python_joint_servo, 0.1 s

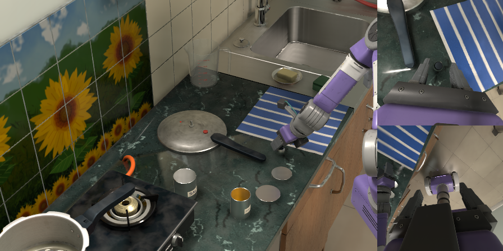R joints -31 29 -8 104 -17 57 34, 421 -36 259, 0 0 -100, 0 -100 0, 94. L joints -37 71 -58 126 -28 -35 59, 481 242 44, 55 16 -82, 27 -96 0, 50. Torso joints 277. Camera -942 882 1264, 78 -19 -60, -26 -97 -4
right.servo_j([-0.542, 0.507, -0.145, 1.810, -0.299, 0.992, 0.594])
right.gripper.move(0.094)
left.servo_j([-0.646, 1.231, -1.009, 2.192, -0.483, -0.607, 1.037])
left.gripper.move(0.050)
torso.move(0.277)

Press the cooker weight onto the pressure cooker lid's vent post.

right.servo_j([-0.542, 0.508, -0.145, 1.809, -0.299, 0.994, 0.594])
left.servo_j([-0.613, 1.291, -0.994, 2.155, -0.456, -0.635, 1.041])
left.gripper.move(0.021)
